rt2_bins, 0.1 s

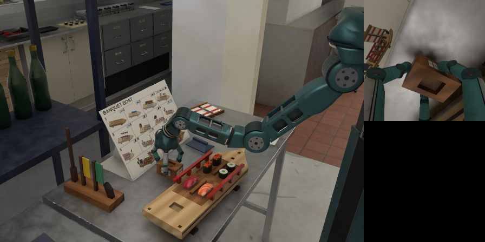R 609 -160 46, 0 0 -100, -82 57 0, 60, tips 0 -36 152, 33 19 153, -34 20 152. Base. Camera 607 962 831, -4 -89 -46, -100 4 2

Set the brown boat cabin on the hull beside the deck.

0 128 129 133 128 128 128 178 128 128 128 128 128 128 128 128 128 128 128 128
